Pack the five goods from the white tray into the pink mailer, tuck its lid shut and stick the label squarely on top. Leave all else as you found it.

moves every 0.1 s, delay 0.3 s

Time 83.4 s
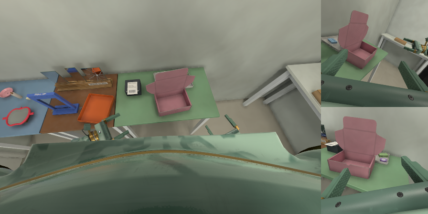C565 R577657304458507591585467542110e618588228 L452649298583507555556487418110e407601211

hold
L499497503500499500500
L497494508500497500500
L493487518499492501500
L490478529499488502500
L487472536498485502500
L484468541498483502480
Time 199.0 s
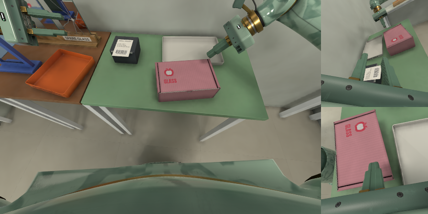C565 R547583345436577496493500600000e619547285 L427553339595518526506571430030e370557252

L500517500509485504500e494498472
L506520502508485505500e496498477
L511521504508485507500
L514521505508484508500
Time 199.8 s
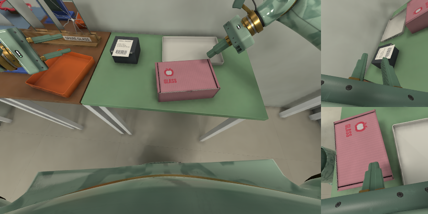C565 R547583345436577496493500600000e619547285 L426567339572517568520588457030e366556232

L511510504503493505500
L510507503503494503500
L506505501503495503500
L504507501502495503500
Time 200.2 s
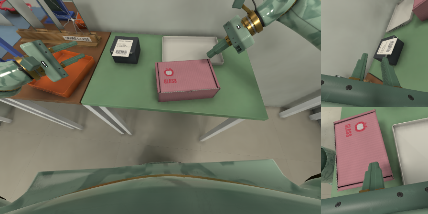C565 R547583345436577496493500600000e619547285 L431573341560517578519592465030e365551236

L504508502501495503500
L506508502501495503500
L507507502501495503500
L510509503502494503500e503503514
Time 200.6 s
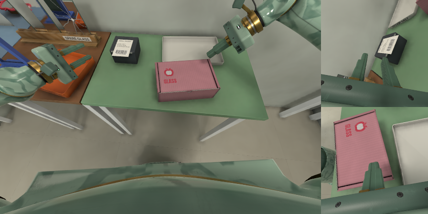C565 R547583345436577496493500600000e619547285 L434575342553516583518594471030e365546240

L517514506504490506500e508511525
L523519508506487509500e515522533
L526523508506485510500e521531537
L526523507506485509500
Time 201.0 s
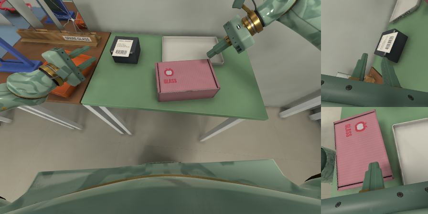C565 R547583345436577496493500600000e619547285 L438579344544516588515596475030e367549247

L526522508506485509500
L524519507506486509500
L517513504505490506500
L510508502503493503500
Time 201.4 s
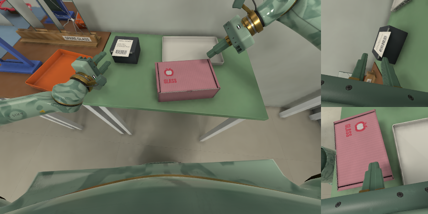C565 R547583345436577496493500600000e619547285 L449589347523513597506599485030e378563262

L505503501
L502501500500499501500
L500499499
hold
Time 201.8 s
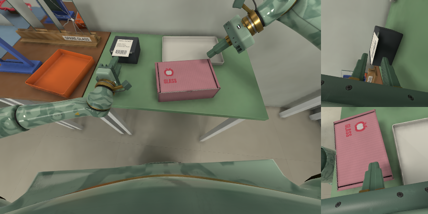C565 R547582345436577496493500600000e619547285 L456594349508509599500600491030e386573267

L499499502
L499500508500501500500
L499500514
L500500520500501500500
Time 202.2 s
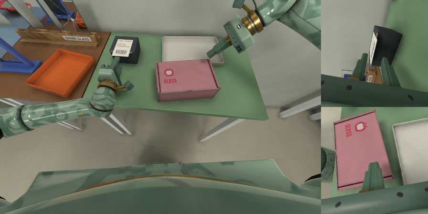C565 R547582345436577496493500600000e619547285 L456595349508509599499600491030e386572268

L501499522
L501499519
L501499513
hold
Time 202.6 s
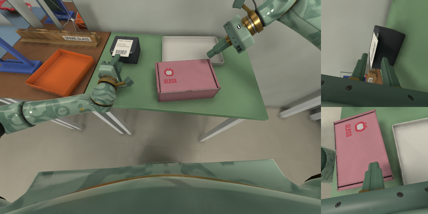C565 R547583345436577496493500600000e619547285 L456595357509509599499600491030e388571271

hold
L500499499500500500470
hold
hold
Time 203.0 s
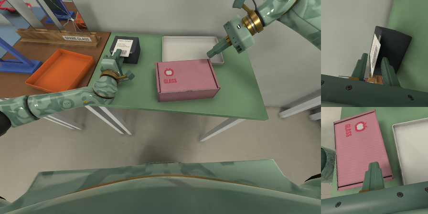C565 R547583345436577496493500600000e619547285 L456595361509509599499600491030e389571273

L501500499
hold
L500500499
hold
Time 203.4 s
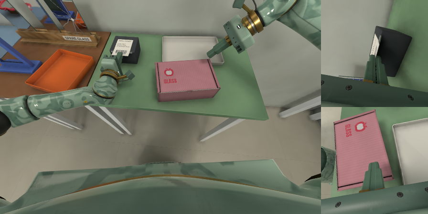C565 R547583345436577496493500600000e619547285 L456595361509509599499600491000e390571273

hold
L499494498
L499487496
L500476493
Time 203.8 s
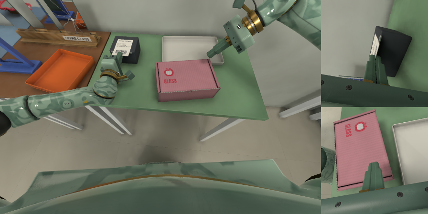C565 R547583345436577496493500600000e619547285 L456595361509509599499600492000e390571273

L502469491
L506470490
L511475488
L518482485500499499500
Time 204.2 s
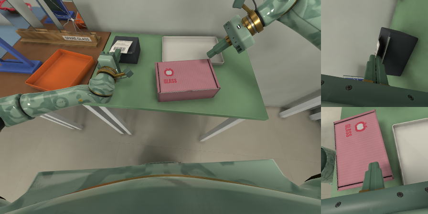C565 R547582345436577496493500600000e619547285 L456586359509509599499600491000e387568272

L525489482501498499500
L533494478501497499500
L541496474500497499500e536525513
L545497473500497499500
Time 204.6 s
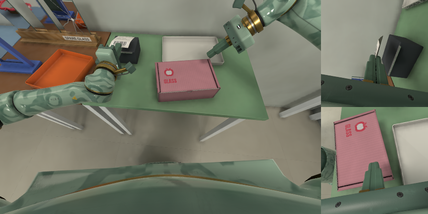C565 R547583345436577496493500600000e619547285 L463578353508509599500600491000e390569275

L547498473501497500500
L546499475501497500500e552524511
L548499476501497500500e555520509
L549500478500497500500e558520502
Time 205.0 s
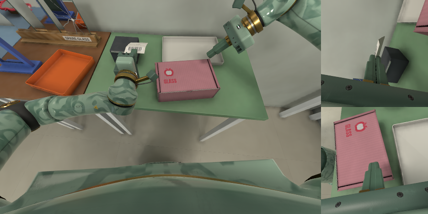C565 R547583345436577496493500600000e619547285 L482577342504509600501600491000e408582279

L550501479500497500500
L550502482500497500500
L550503485500497500500
L546504487500498501500
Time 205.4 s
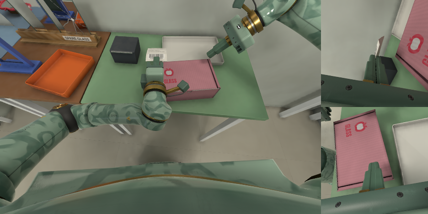C565 R547583345436577496493500600000e619547285 L503577332499509600501600491000e433590281

L542504489500498501500
L530503492
L518502495500499500500
L508501498
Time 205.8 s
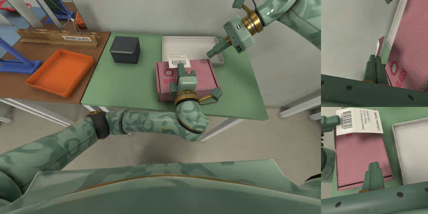C565 R547583345436577496493500600000e619547285 L523579327494509599501600491000e456593277

hold
hold
hold
hold
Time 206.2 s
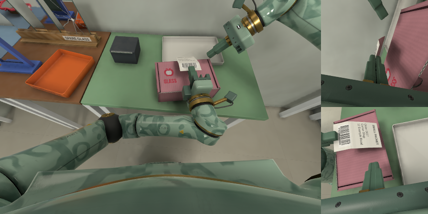C565 R547583345436577496493500600000e619547285 L528580325493509599501600491000e461592275

R494500499 L500504497
R486502497 L500509495500499500500
R473504494500499500500 L500514494
R463507493 L500516493500499500500
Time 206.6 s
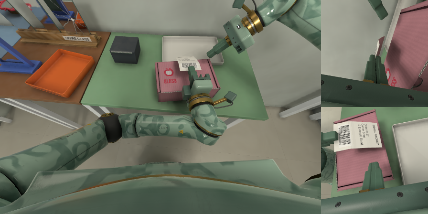C565 R546583345436577496494500600000e618547285 L528580325494509599501600491000e461592275

R460511493500499500500 L500515493500499500500
R463515494500499500500 L500513494
R473517496 L500510496
R483517498 L500508497
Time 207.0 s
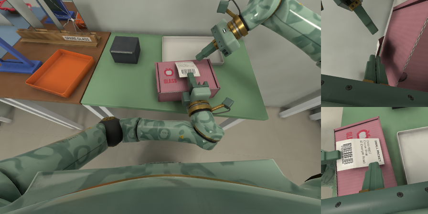C565 R533586343436577495492500600000e613551289 L528587323492509599501600491000e461595272

R492514499
R497511499 L500501499
R500506499
R500506500
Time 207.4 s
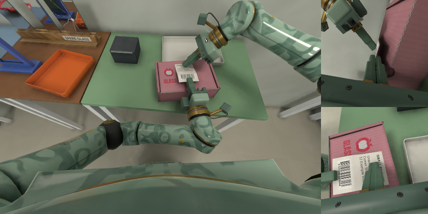C565 R524593341436577494492500600000e609555291 L528590321492509599501600491000e461596270

hold
hold
R500505500 L500497499500500500513
R500503500 L500496499
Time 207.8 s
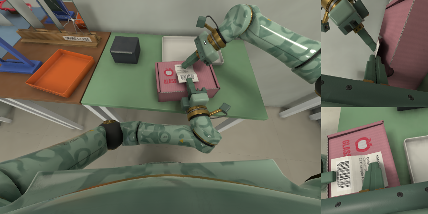C565 R524593342436576495492500600000e609555292 L528591322492509599501600491000e461596271

L500495499
L500496499
L501497494
R500503499500500499510 L502498487
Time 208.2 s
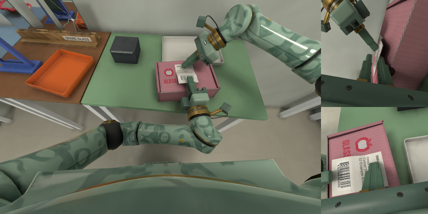C565 R524593342436576495492500600000e609555291 L528589321492509599501600491013e461596271

R500503496500500499507 L505499483
R500503493500500500510 L509499483
R501503490 L513499487
R502503490500500499517 L513499492
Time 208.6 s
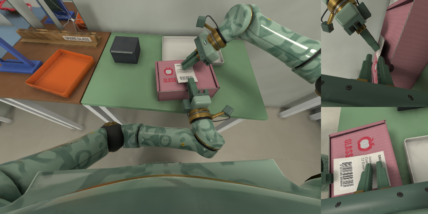C565 R524593341436577495492499600004e609555291 L529589317492509599501600491013e463597268

R501503489 L508499497
R501503490499500499516
R501503489
R502503490498500500515
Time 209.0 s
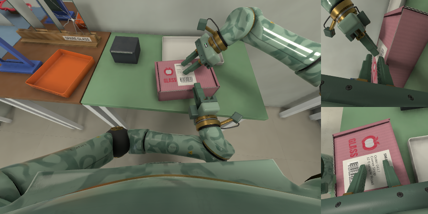C565 R524593337436577496492499600036e612555289 L534588313492509599501600491013e467597265

R501503488
R501503490498500499511
R501503492
hold
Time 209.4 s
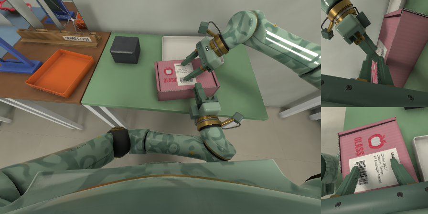C565 R525593334435576496492499600067e614556287 L534588313492509599501600491013e467597265

L500500499
hold
hold
hold
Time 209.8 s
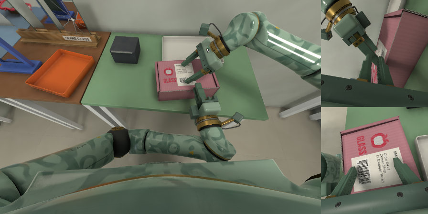C565 R525593332436576496492498600079e615556286 L534588313492509599501600491013e467597265

R503497497 L497497502
R506491498 L492493504500500500537
R511482500 L486489507
R517477501 L483486509
R527478502 L485487508
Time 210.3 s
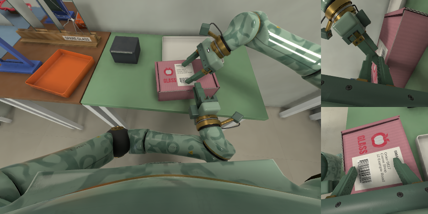C565 R526592332436577495492500600078e615555286 L532587314492509599501600491025e466597266

R535481502 L490492505
R542482503 L495496502
R545482503500499500500
R544482503
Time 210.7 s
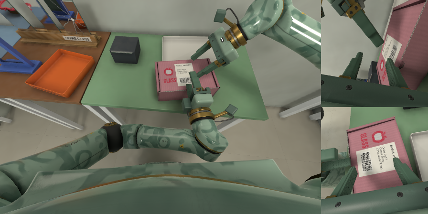C565 R537583333436577495492500600078e621549282 L526582317492509599501600491050e461597269

R538485502
R527489502500500500500
R516493501
R507497500
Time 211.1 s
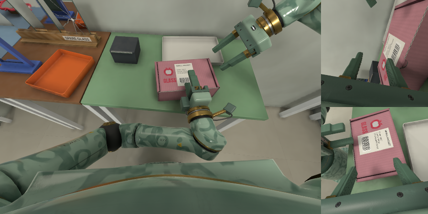C565 R555576334436577494491500600078e627544275 L526582317492509599501600491050e461597269

hold
hold
hold
hold
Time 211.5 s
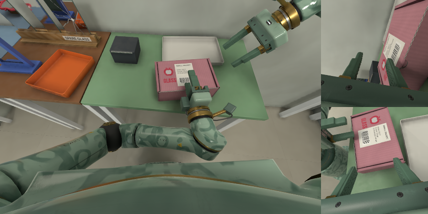C565 R560574335436577494491500600078e628543274 L526582317492509599501600491050e461597269

R500500500
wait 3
R499497499 L500497499
R499491499e499493499 L500491499501500500500e500491498
R500482499501500500500e497486497 L500482499e499483494
R500475498e496481497 L500476498e500478491
R500472498e496480498 L499473498e501478492
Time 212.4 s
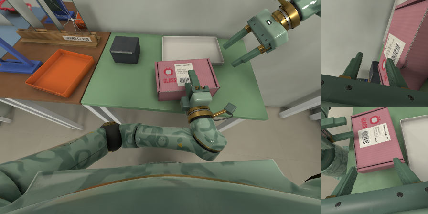C565 R560574335436577494491500600078e627543274 L526581317492509599501600491050e461597269

R500475500e496481499 L499475500e500478493
R500478501e496481499 L500478500e500478494
R500480500e496481498 L500480500e499479494
R500481499e496481498 L500481499e499479494
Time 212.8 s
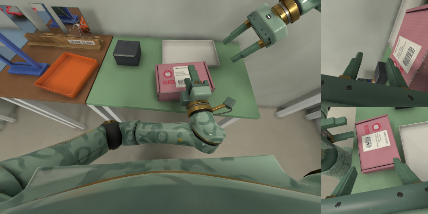C565 R559572340436577495491499600078e626544278 L526580322492508599501600492050e461597271

R499481500e496480498 L500480500e499479493
R500481500e496480499 L500480500e499479492
R500486500e496481498 L499485500e499480492
R500493500e496488499 Le498487493
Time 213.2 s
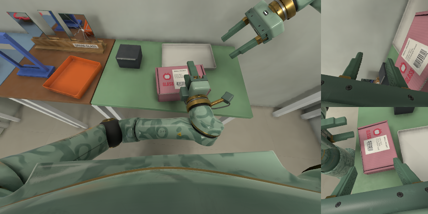C565 R559573344436577495491500600078e623545282 L525580326492508599501600492050e460596272

R499499500499500500500 L500499500
hold
R500499501
hold
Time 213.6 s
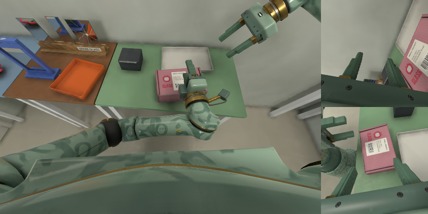C564 R559576347436577494491500600078e622546284 L525584329492508599501600492050e460597273

hold
hold
hold
hold
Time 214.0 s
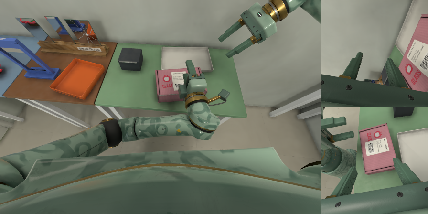C565 R559575347436577494491500600078e622546284 L525583329492508599501600492050e460597273

hold
hold
hold
hold
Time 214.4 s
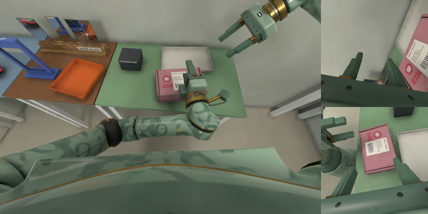C565 R559575347436577494491500600078e622546284 L525583329492508599501600492050e460597272

hold
hold
hold
hold
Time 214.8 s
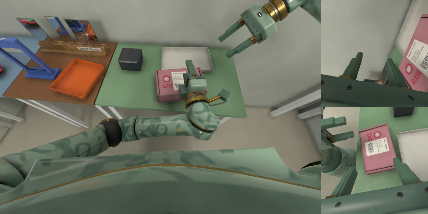C565 R559575347436577494491500600078e622546284 L525583329492508599501600492050e460597272

done
